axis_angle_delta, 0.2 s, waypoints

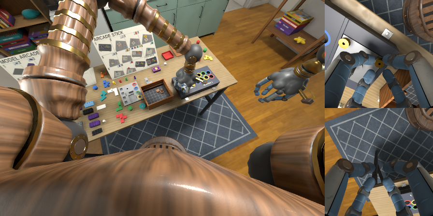R 448 -524 999, 0 0 -100, 55 84 0, 30, tips 0 -25 178, 25 0 179, 0 25 179, -24 0 178. L 540 -102 886, 4 -1 -100, -96 -29 -3, 30, tips 0 25 179, 25 0 178, 0 -25 178, -25 0 179. Base. Camera 84 -7 1522, 41 5 -91, 11 -99 -1

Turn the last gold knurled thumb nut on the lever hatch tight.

right position: 0.0 0.0 0.0; rotation: 0.98 0.19 0.01 0.1; gripper: 3.0; thumb: 0.0 0.0 0.0; index: 0.0 0.0 0.0; middle: 0.0 0.0 0.0; ring: 0.0 0.0 0.0
left position: 0.0 0.0 -0.5; rotation: -0.04 0.00 1.00 22.3; gripper: 3.0; thumb: 0.0 -0.1 0.0; index: 0.0 0.0 0.0; middle: 0.0 0.0 0.0; ring: 0.1 0.0 0.0
base: 0.0 0.0 0.0
